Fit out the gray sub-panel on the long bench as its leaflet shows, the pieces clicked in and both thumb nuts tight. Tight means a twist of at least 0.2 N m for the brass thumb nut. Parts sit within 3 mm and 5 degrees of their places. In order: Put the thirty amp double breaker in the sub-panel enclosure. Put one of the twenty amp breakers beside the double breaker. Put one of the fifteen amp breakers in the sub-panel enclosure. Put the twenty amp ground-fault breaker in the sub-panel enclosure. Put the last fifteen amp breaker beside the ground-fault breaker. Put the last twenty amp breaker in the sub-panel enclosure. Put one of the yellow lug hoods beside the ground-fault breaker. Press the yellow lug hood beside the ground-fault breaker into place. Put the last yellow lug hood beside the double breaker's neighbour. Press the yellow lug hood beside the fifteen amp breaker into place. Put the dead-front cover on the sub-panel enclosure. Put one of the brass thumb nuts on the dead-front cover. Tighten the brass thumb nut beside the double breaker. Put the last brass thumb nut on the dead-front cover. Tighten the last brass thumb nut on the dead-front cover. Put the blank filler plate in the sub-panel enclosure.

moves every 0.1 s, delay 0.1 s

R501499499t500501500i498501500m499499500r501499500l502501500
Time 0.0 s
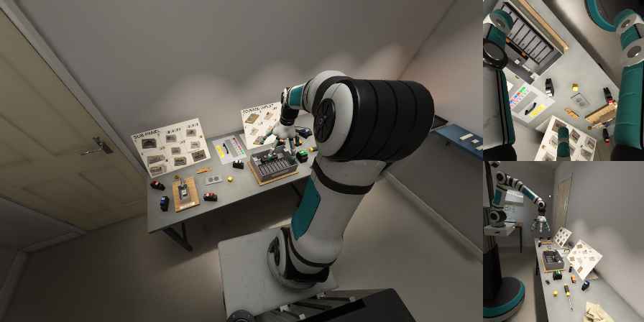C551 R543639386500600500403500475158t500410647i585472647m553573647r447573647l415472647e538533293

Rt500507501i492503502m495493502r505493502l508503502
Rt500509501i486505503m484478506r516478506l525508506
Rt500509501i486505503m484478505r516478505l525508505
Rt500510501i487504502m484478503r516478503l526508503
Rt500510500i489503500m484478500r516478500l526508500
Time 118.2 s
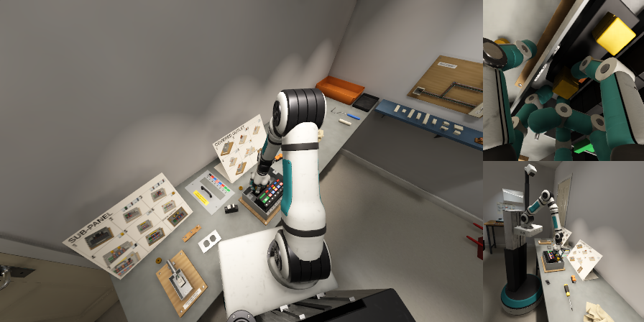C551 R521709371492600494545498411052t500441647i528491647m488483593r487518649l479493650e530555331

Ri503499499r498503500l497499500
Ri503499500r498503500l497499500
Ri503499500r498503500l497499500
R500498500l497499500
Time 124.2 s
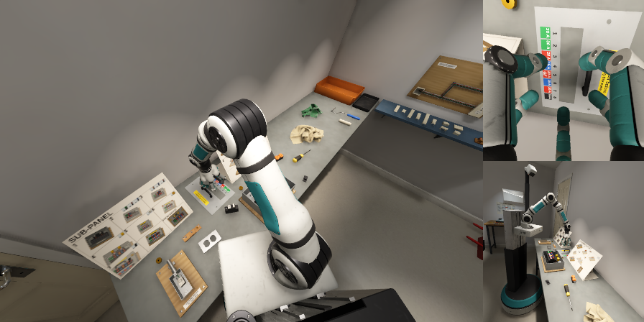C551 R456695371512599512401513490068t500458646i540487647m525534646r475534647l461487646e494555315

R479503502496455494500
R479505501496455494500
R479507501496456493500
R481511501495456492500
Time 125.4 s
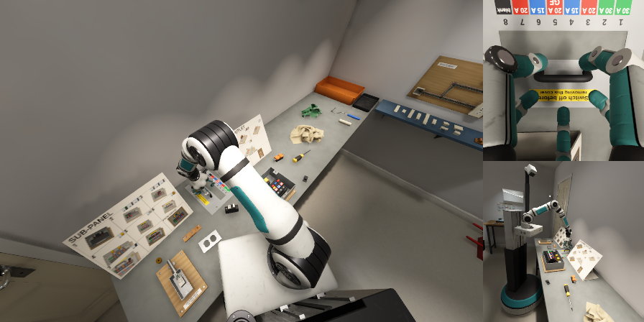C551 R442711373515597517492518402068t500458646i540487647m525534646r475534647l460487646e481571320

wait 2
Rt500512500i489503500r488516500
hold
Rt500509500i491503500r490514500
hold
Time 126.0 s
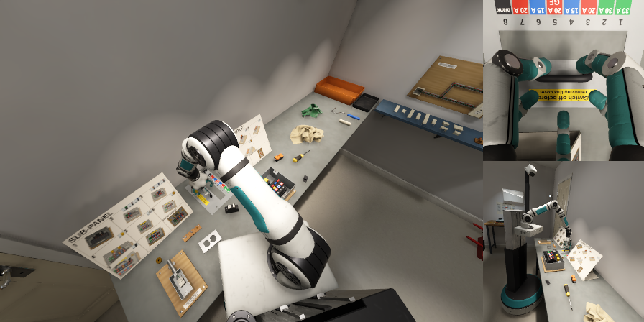C551 R442711373515597517492518402072t500468646i531489647m525534646r466547647l460487646e481571320

hold
hold
hold
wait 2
R501509500
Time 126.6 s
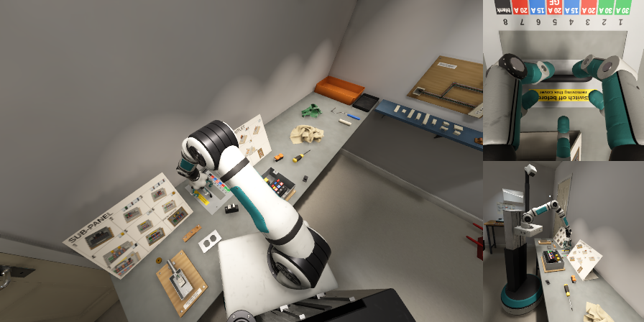C551 R442711373515597517492518402074t500469646i529490647m525534646r463551647l460487646e481571320

R501518500
R501522500
R500520500
R501517499
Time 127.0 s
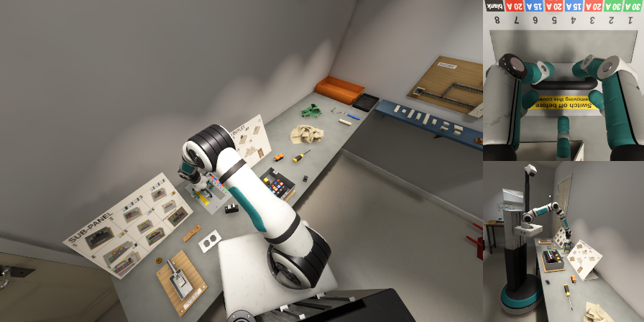C551 R442720373515597517492518402074t500469646i529490647m524534646r463551647l460487646e479577322

R502513499
R502507499
R502502499
Rr498501500
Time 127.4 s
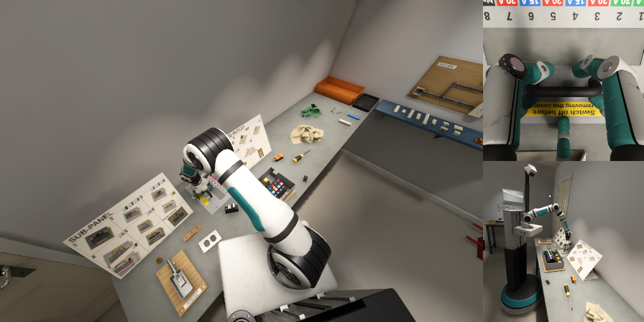C551 R441723373514598516492517402074t500469646i529491647m524534646r464550647l460487647e478579323

Rr498502500
Rt500510500i490503500m494491500r497503500l511503500
Rt500516502i490503501m494491502r496504500l510503502
Rt500517501i490503501m494491502r496504501l510503502
Rt500512499i490503500m495491501r495505501l510502501
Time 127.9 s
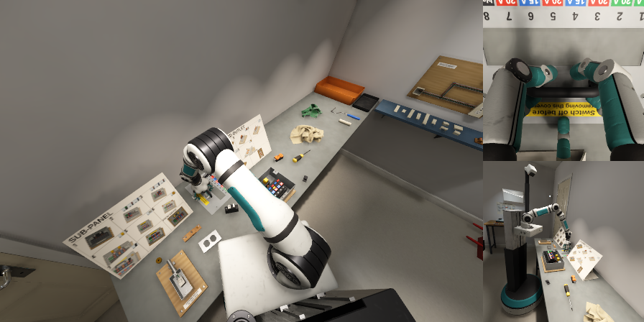C551 R442723373514598516492517402061t500481648i522493648m520528648r463551646l468490648e478579323

Ri489504499m495490501l511502501
Rt500506498m495490501l511502501
Rt500509497m495490500r494505501l511501500
Rt500511496i496501499m495490500l511501500
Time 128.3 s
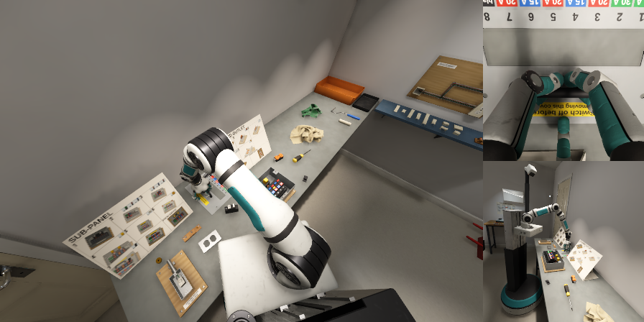C551 R441723373514598516492517402050t500487648i512496648m514520650r463551647l477493650e478579323

Rt500512494i494502497m496489499r493506501l511500499
Rt500513491i492502495m497488498l512499498
Rt500514490i491502495m497485496r493505500l515498496
hold
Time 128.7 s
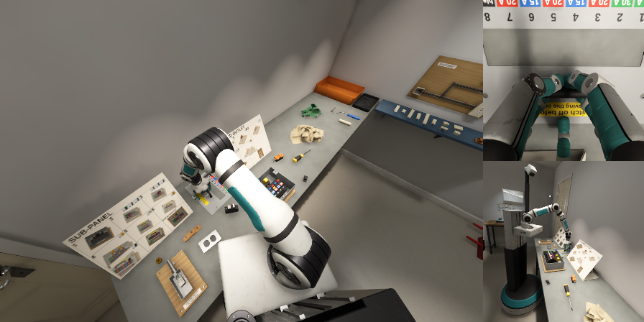C551 R441723373513598515492517402046t500489647i511497647m509517652r463551647l480496652e478579323

Rt500501499i498500499r499500499
R501499498t500503499m501489497l511496497
R502488497502501498500t500505498i497501498l509495497
R503473496502503498500t500509497i495503497m503493498r498503500l506494498
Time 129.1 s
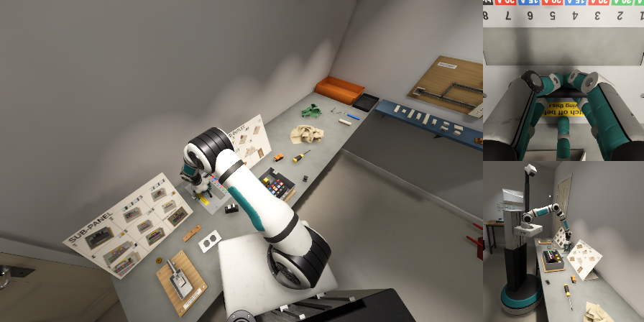C551 R442723372514598515492517402044t500486648i511495648m508513651r463550646l484496652e478578323

R503459492501504500500t500512495i493506496m504494499r497503501l505494499
R504449487501506500500t500515493i491507495m505494499r496504501l505493499
R505445485501508501500
R504444484500509501500
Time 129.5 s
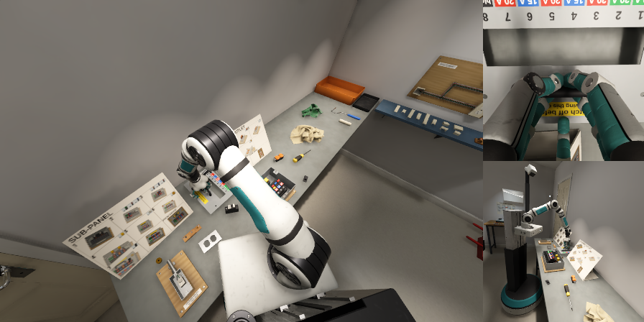C551 R443706368515598516485518403046t500489648i511497648m508515652r462552647l483498652e484564315

R504445483500510502500
R505445484501512503500
R512446485501514503500
R521449488501517503500
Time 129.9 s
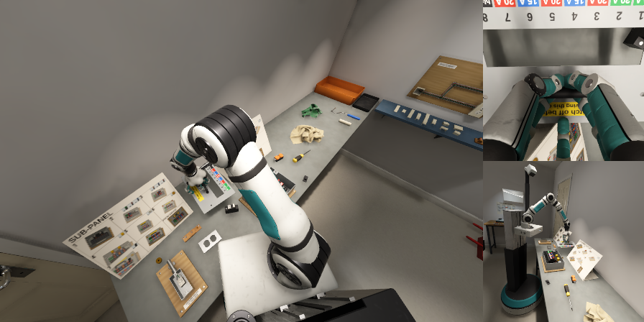C551 R445684362513598514468518407046t500489648i511497648m508515652r461553647l483498652e495549305

R534461493501520503500
R546475498501521502500
R553489502501520501500
R555498504500519501500
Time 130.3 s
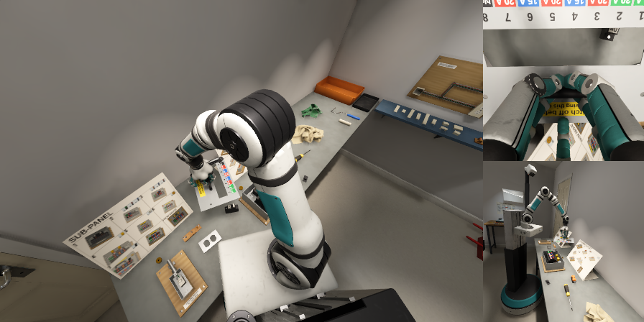C551 R461670360513598512442517420046t500489648i511497648m508515652r461553647l483498652e509540299

R556504505500518502500
R556506507501517503500
R554508510502516505500
R553509514503515506500
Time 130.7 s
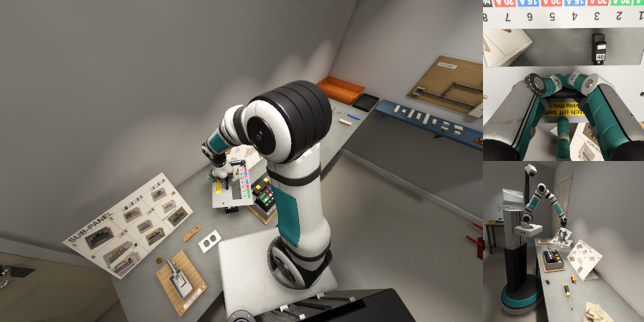C551 R484673363511599509423514438047t500489648i511497648m508515652r461553647l483498652e518537299

R552512515501517504500
R551513514498520501500
R547514511495523498500t500501498i498499498r503497499
R544513509494524496500t500502497i497499498r505496499
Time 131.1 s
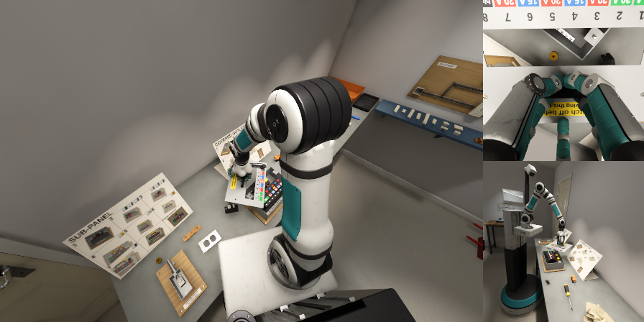C551 R505679370508600506408509462047t500489648i511497648m508515652r461553647l483498652e524539307

R542510507493523495500t500503495i496499496r506494498
R541508505494522495500t500508493i493503495r505496499l506493498
R538506504495520495500t500512492i491506494m504496499r502498500
R534505502495518495500t500516492i490509494r498502502
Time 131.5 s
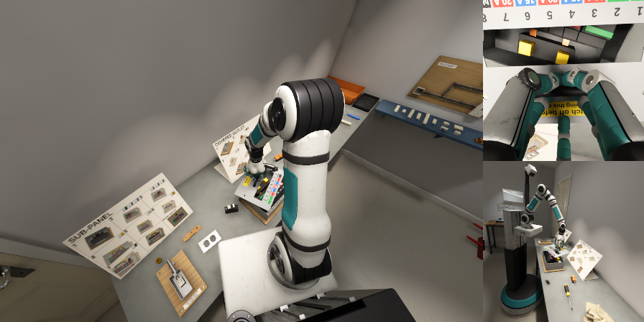C551 R523685373513599493401513494042t500486646i511494647m509511651r467548645l485496651e528543316

R528507501496514496500
R521510500497510497500
R511506500499506498500
R504501499
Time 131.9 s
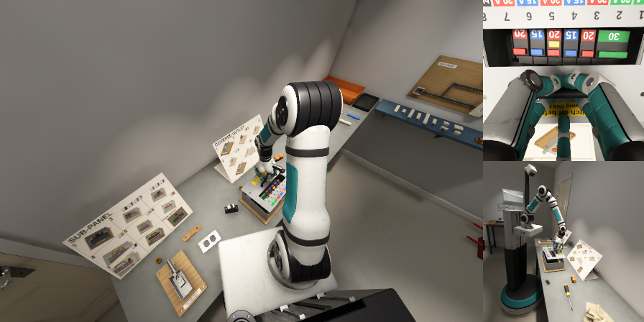C551 R533689373516597484402518512042t500489646i511497647m508514651r465549647l484498651e531547321

Rt500502501i499500500r496503500
Rt500503501i498499500r494505499
Rt500505500i496500500r492508499
Rt500509497i494502498r492509498l506493498
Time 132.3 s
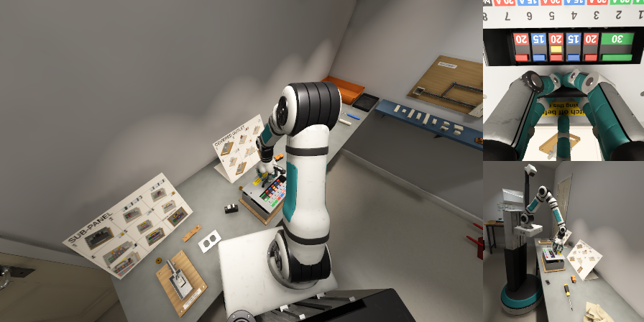C551 R534689373516597485402518513046t500486649i512495648m509513651r463550646l484496651e531547322

R500500499499500500500t500513494i491505496
R499503499499501501500t500515490i490507493m503494499r498504500l507493498
R498506500
R499506500
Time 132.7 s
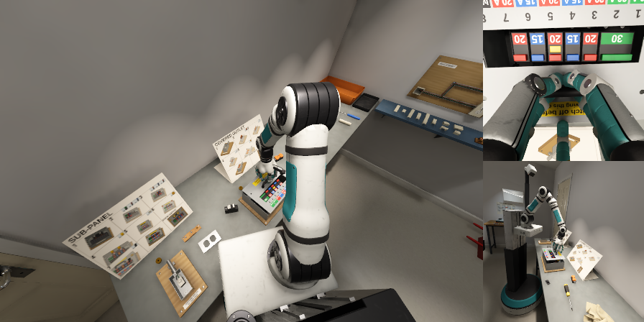C551 R533691373515598484402517513050t500489648i511497648m509515652r457557645l484498651e531548323

R500503500t500502498i498500498r510490502
R501500499i497500497r514485501
Rt500505496i496501496r516483500
Rt500510495i493504495r512487499
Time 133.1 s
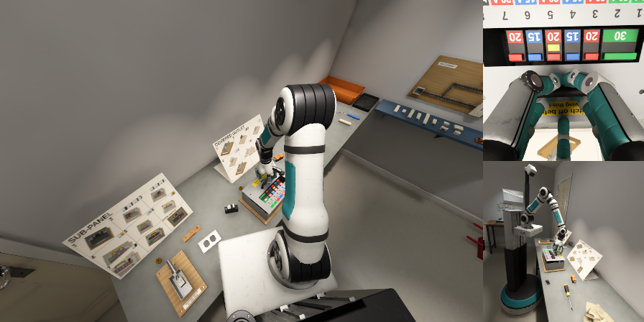C551 R533693373515598484402517513042t500486648i512494648m510513651r467547647l485496651e530549324

Rt500514493i491507494r503496500
Rt500517492i490509494r491509500
R500499500499501501500
R500501500499502501500
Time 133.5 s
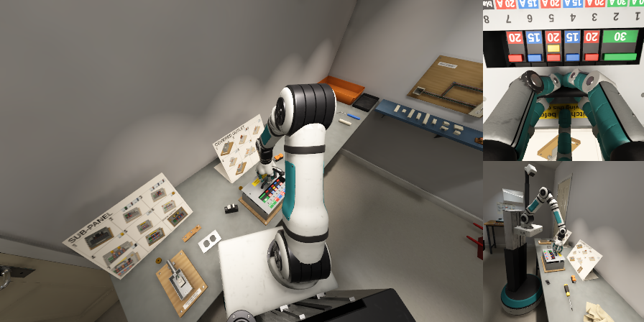C551 R533693373515598484402517513037t500489647i511497647m509514652r470543647l485497651e531549325

R500503500t500502499i498500500r488514500
R501504499t500502498i496499499r486517498
R501504499t500504497i495499499r485517497
R501505499t500508494i493502497r491512497
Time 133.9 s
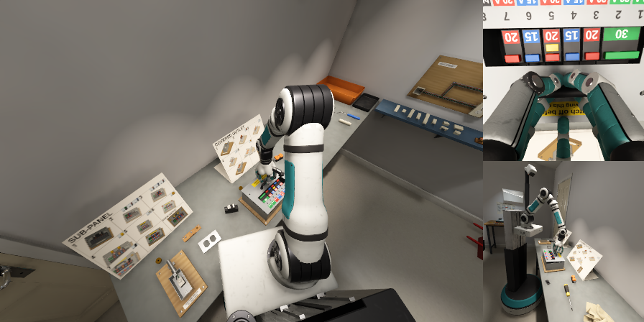C551 R533696373514598483402516515052t500486648i511495648m509514652r458557646l485496651e531551326

R500505499t500511493i491505495r501500500l507494498
R500505499t500515492i490507494r509490503
R500504500
R501503499
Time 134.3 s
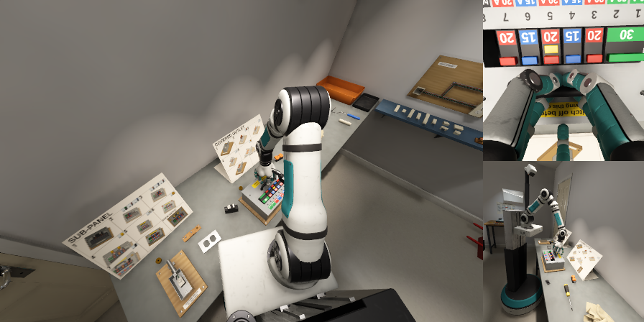C551 R533699373514598483402516515052t500487647i510496648m509513652r457559646l485497651e530553329

Rt500503499i499502498
Rt500505499i498502497
Rt500508498i497504496
Rt500512495i494506495
